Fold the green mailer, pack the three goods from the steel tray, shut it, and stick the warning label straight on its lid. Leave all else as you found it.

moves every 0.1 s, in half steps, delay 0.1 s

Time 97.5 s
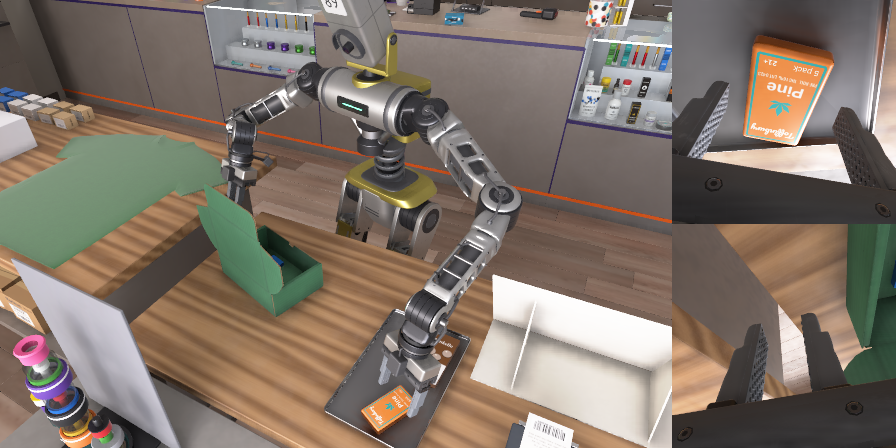C536 R419698540475594477568501427027e418668619 L521723393477596486554501416080e577652455

L500522500
hold
hold
L500500500500500500495
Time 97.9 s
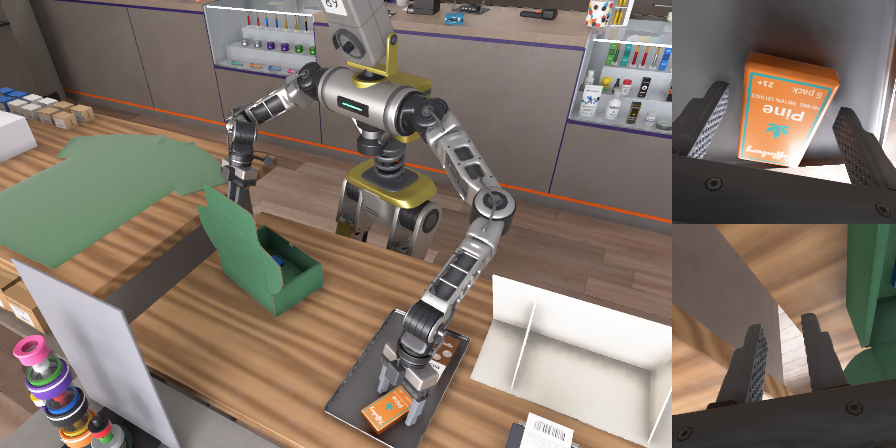C536 R419698540475594477568501427027e418668619 L521727393478596486554500416080e576653455

hold
L500500500500500500495
hold
L500498500500500500495
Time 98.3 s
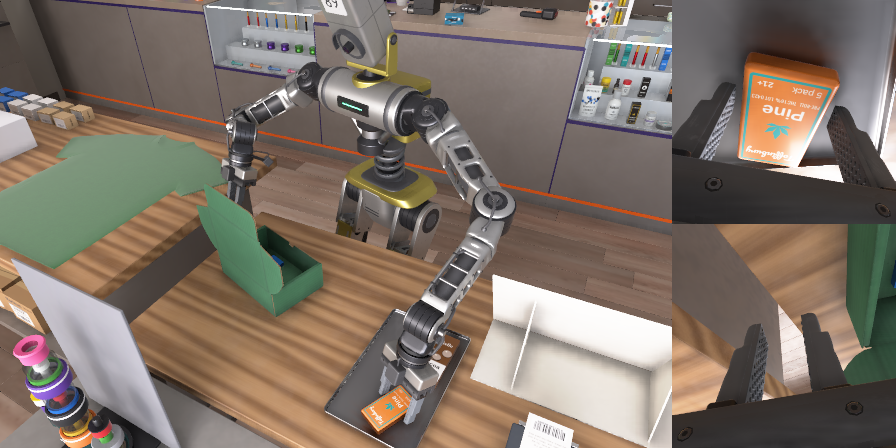C536 R419698540475594477568501427027e418668619 L521727393478596486554500416071e576653455

hold
L500500500500500500495
hold
L500500500500500500495
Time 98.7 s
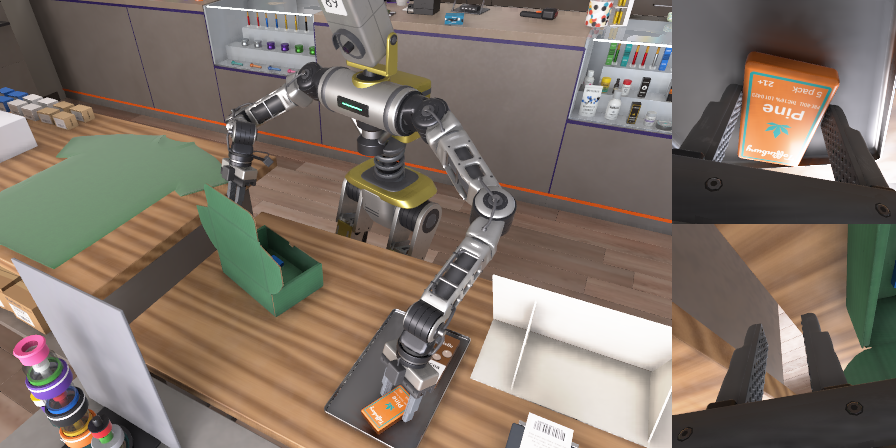C536 R419698540475594477568501427027e418668619 L521727393478596486554500416061e576653455

hold
L500500500500500500495
hold
L500500500500500500495
hold
L500500500500500500504
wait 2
L498446506
L491398518500498500500
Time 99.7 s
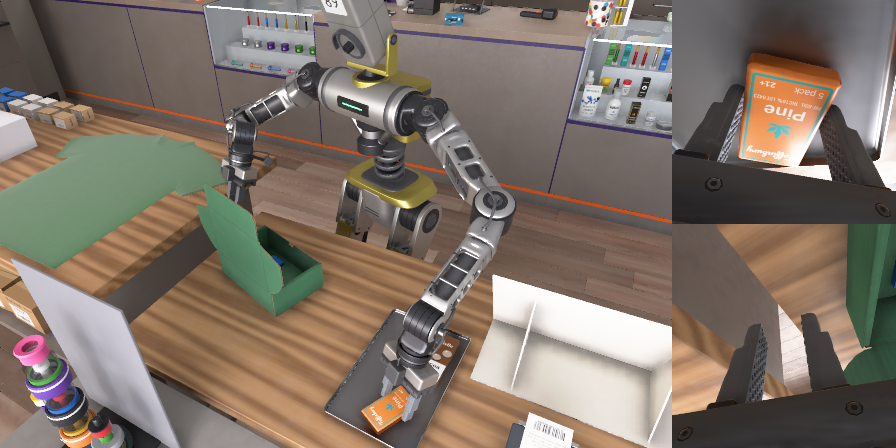C536 R419698540475594478568501427027e418668619 L521727394478596486554500416057e578651455

L476404555500494500500
L460444594502492501500
L451464614502490501500e528474506
L449470620502490501500
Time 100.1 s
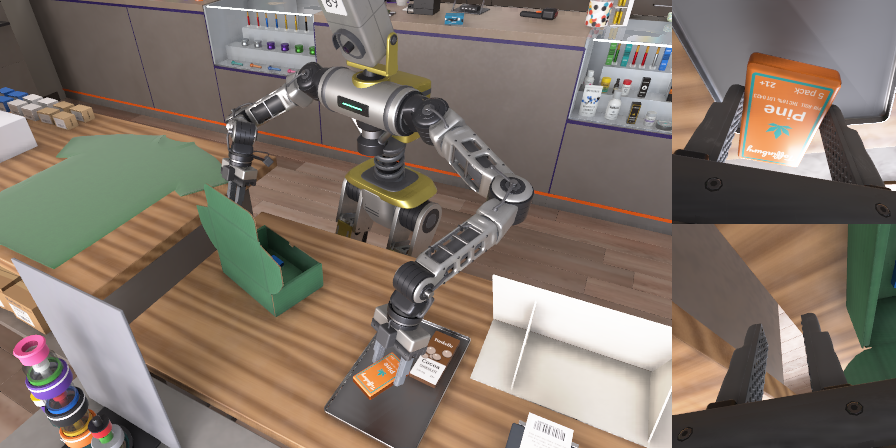C536 R419698540475594478568501427027e418668619 L515709408478596484558500418057e586644457

L448472622502490501500
L449476620502490501500
L445476618502492501500
L439478616500492500500
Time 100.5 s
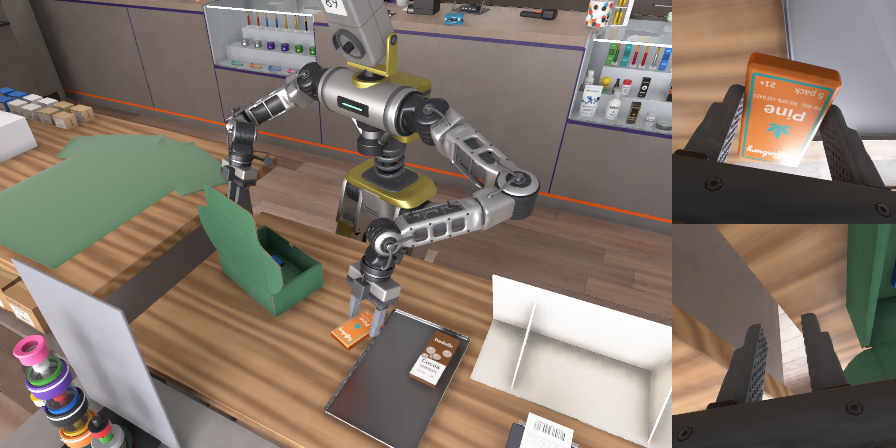C536 R419698540475594478568501427027e418668619 L504703434479596483564500423057e585644456

L430484611500494500500
L424488606
L417494602503498499500e395532486
L412498598e381530493
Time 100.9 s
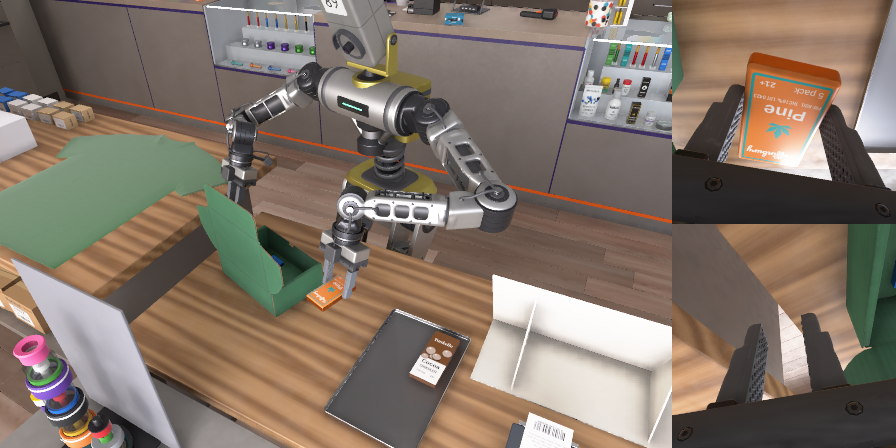C536 R419698540475594478568501427027e418668619 L488700458480596482567500425057e567651453

L409500593500500500500e377530505
L409502595e375528517
L409502595e375522527
L413510588
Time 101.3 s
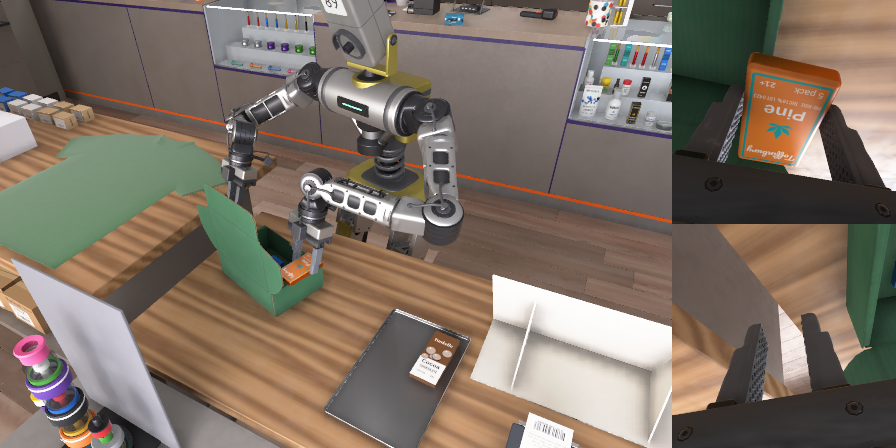C536 R419698540475594478568501427027e418668619 L468700478481597482567500426057e539657456

L437552564
L463592538
L484604515
L497594503
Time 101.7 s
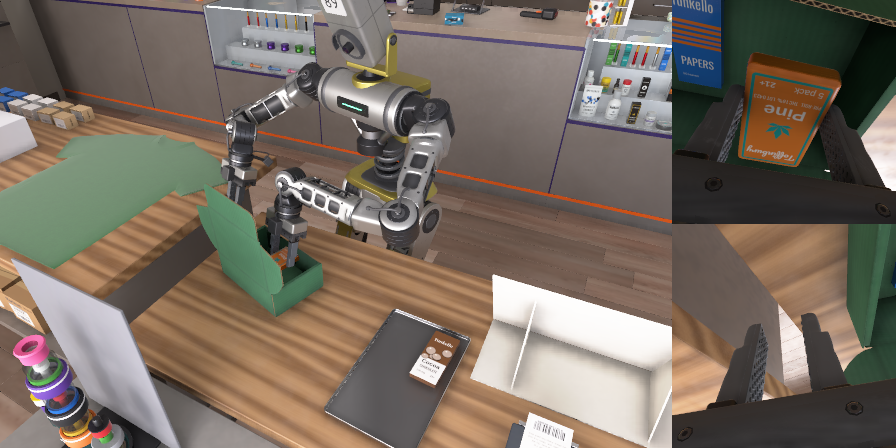C536 R419698540475594478568501427027e418668619 L456713490481597482567500426057e529665463

L503572499
L503550499e506514506
L500524500
hold
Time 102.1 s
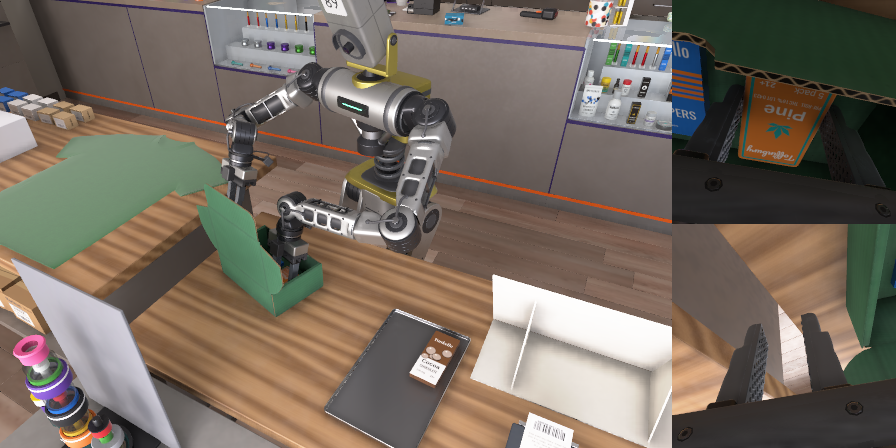C536 R419698540475594477568501427027e418668619 L456727490481597482567500426057e530669465

L502500501
hold
L501500498
hold
